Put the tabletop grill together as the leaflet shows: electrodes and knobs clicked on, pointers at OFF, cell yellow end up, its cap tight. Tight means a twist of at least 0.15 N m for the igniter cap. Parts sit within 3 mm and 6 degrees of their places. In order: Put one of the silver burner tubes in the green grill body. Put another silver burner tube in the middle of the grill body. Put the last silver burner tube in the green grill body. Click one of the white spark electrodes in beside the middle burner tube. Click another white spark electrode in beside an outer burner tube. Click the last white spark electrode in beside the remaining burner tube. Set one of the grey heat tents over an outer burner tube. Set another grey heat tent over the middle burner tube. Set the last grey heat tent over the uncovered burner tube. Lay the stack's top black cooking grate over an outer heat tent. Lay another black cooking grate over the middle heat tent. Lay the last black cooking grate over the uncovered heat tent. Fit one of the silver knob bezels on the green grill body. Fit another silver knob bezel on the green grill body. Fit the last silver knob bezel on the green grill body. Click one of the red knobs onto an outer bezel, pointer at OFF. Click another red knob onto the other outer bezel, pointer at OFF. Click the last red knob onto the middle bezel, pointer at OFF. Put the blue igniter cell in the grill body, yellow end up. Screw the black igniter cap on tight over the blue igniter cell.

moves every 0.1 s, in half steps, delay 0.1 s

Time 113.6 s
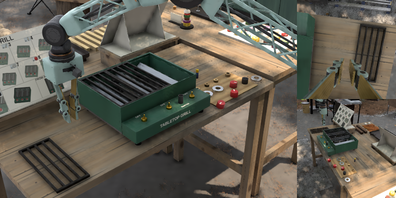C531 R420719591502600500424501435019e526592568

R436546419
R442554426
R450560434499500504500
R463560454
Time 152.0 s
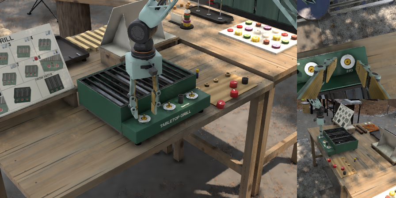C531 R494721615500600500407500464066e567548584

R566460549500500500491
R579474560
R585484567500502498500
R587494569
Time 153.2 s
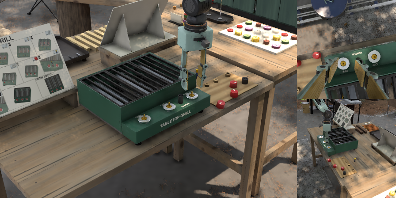C531 R545716654498600499406498465057e598537605

R588518571
R587520569
R589522568
R587526567503502497500
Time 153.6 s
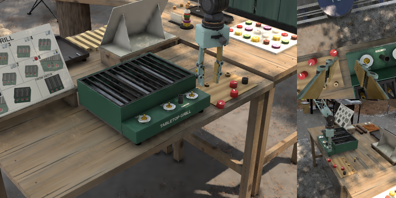C531 R566720670498600499406498465057e609539618

R585530567
R587534567
R582540564
R572548556
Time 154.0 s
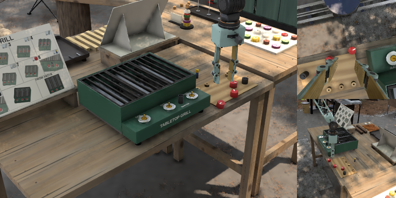C531 R585726685498600499406498466057e618544631

R559554547
R541550531
R521542517
R506524507
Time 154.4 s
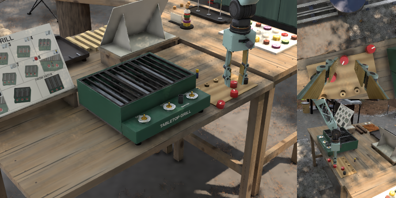C531 R596737693498600499406498466057e621551641

hold
hold
hold
hold
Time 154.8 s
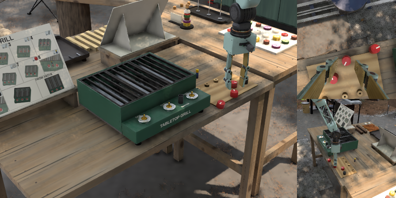C531 R596739693499600500406500466057e620551641

hold
R498502500
hold
hold
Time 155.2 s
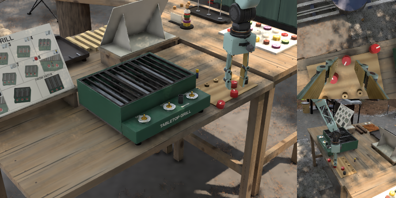C531 R596739694500600500406500466057e620551641

hold
R500514500500498500500
R500530500
R500540502500498500500
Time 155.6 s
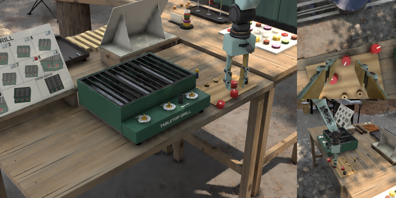C531 R596741694500600500406500465057e619552642

R502538500500498500500
R500530500
R500522500
R500512500
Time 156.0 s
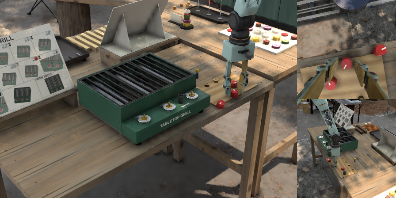C531 R596749694500600500407500464057e617558647

hold
hold
R500500500500500500460
R500500500500500500460
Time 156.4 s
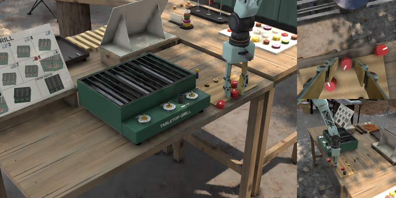C531 R596749694500600500407500464057e617558647

R500500500500500500460
R500500500500500500460
R500500500500500500460
hold
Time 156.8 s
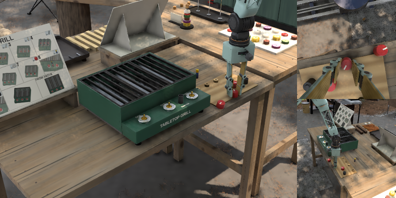C531 R596749694500600500407500464034e617558647

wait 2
R500482500
R497462497
R484446487500494500500
R468444479500488498500
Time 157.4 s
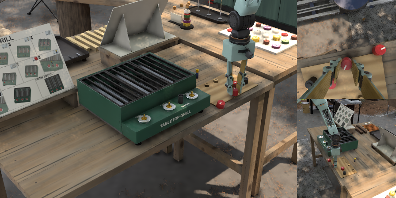C531 R596744693499600501407500463034e618553642

R450440467498480499500
R436442458498474499500
R428446450498470500500
R423452447498468500500
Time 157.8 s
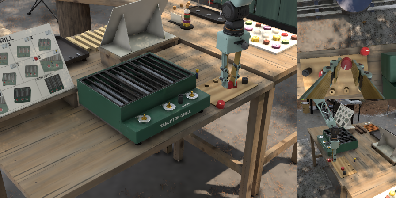C531 R584731686501600501414501449034e613545630

R420456446498468500500
R418458446496468501500
R416462445497466503500
R416464445497468503500
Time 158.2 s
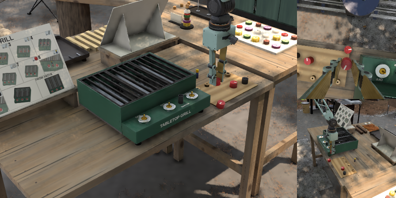C531 R569723676502600501427502432034e607541620

R416470445497468503500
R418478446497470503500
R431492454497476503500
R443504463497484503500
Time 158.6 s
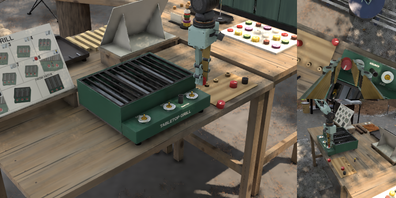C531 R550716663501600501447502415034e598539608

R463518476
R481526488499498502500
R493520496
hold
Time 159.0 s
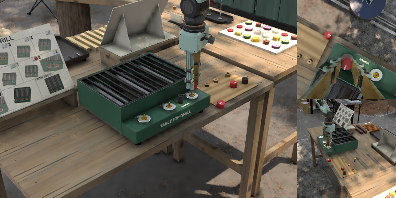C531 R543719658501600500451501413034e594541608

hold
hold
R500512500500498500500
R500524500500496500500
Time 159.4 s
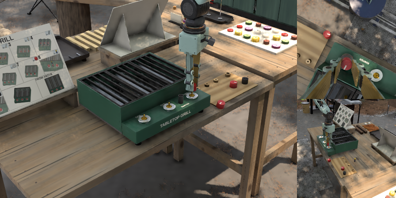C531 R543720658500600500451500413034e594541608

R499530502
R500526500
R500524500
R500522500
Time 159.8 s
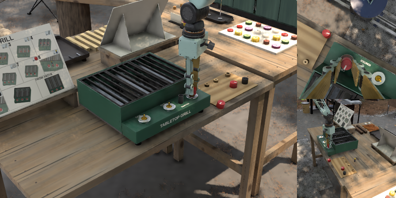C531 R543725658500600500453500412034e591544611

R500514500
hold
hold
R500504500
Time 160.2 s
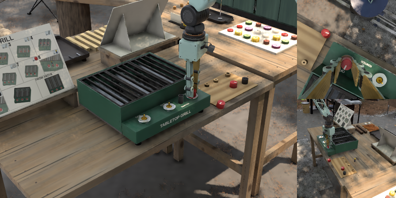C531 R543727658500600500453500412034e590545612

R500500500
R500498500
hold
hold
R500498500500500500515
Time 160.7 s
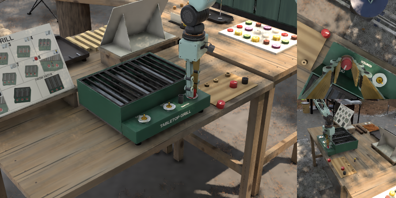C531 R543727658500600500453500412034e590545612

hold
hold
hold
hold
hold
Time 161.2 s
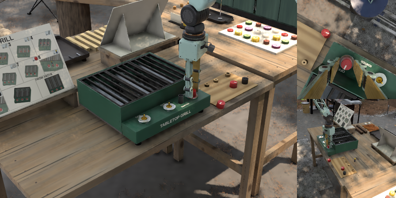C531 R543727658500600500453500412049e591545612

R500490500
R500470500
R503452503
R506442507
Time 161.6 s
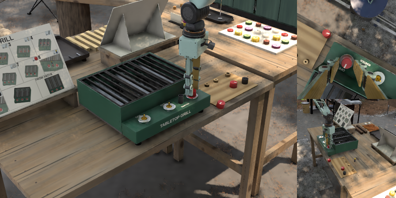C531 R543721658500600500453500412049e593542609

R515444517
R528450530
R545466546498502500508
R558482560
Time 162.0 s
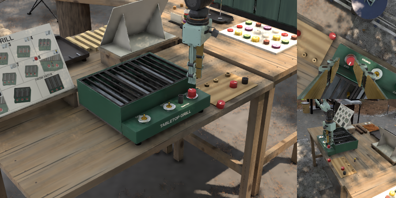C531 R549710664499600500453500412049e602536608

R565498568
R570512573
R572522575
R573528576
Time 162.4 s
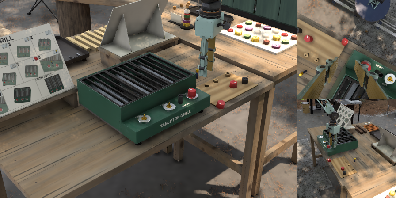C531 R563712679499600499452498412057e610538617

R572532575
R572536573503502497500
R570538573
R570540571
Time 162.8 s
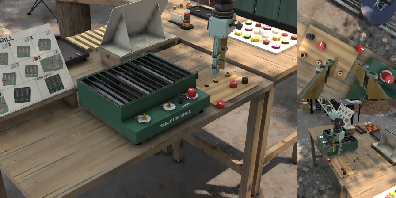C531 R579719695499600498452498412057e616544630

R570544571
R567548570
R562554565
R555556556
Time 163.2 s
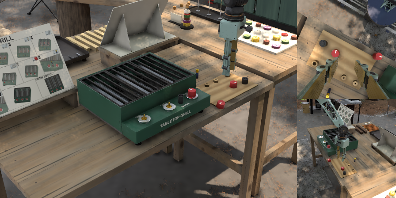C531 R591728708499600498452498412057e621550640

R539552542
R523546525
R509532512
hold
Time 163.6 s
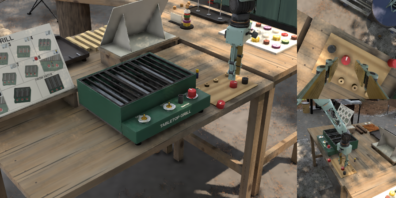C531 R599738716499600498452498413057e624558650

hold
hold
hold
R498516500
